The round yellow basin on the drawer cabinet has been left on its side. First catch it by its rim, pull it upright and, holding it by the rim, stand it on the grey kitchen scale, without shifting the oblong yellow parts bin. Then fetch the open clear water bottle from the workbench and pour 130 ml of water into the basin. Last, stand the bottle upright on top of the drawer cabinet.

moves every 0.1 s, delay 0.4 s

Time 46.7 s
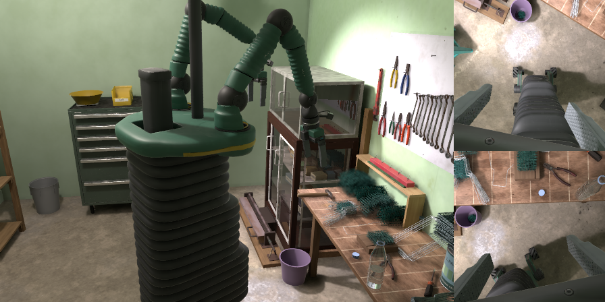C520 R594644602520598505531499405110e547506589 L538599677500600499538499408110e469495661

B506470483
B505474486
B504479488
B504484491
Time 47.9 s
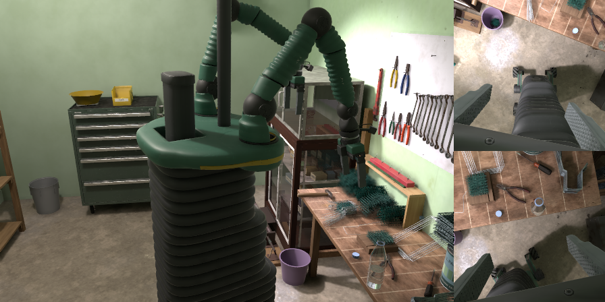C520 R617644559520598502517499402110e568506553 L571599640500600499525499403110e501495635

hold
hold
hold
hold
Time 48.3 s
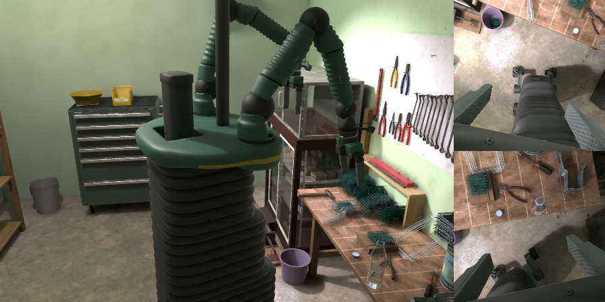C520 R616643560520598502517498402110e568506553 L570599641500600498525499403110e501495635

R499500500 L498500501
R499505500e501507500 L499506500e501507500
R499513500e500516501 L499514500e501516500
R498520500e501522501 L499520500e501521501
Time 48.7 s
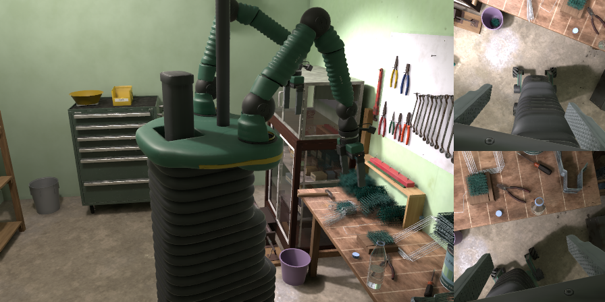C520 R616643559520598502517499402110e568506553 L571599641500600499525499403110e501495635

R499524501e504524501 L499524501e503522501
R499523501e504524501 L498524500e503522501
R499520500e501522500 L498520500e501521500
R498518500e499520500 L498517500e500521500
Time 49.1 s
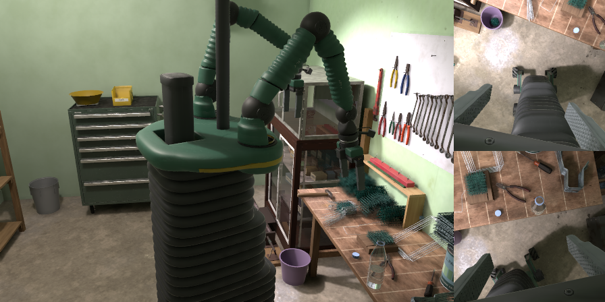C520 R616648559520598502517499402110e568510553 L571604641500600499525499403110e501498635

R498513500e496518500 L498513500e498520500
R498505500e495510500 L498506501e499513500
hold
hold
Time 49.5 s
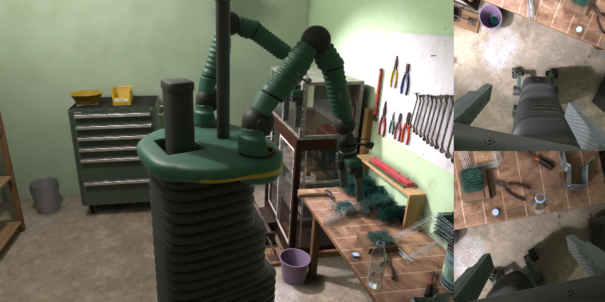C520 R617659559520598502517499402110e570520553 L571614641500600499525499403110e502508635

hold
hold
R502508499500500496500 L499499500
R505518497501501492496
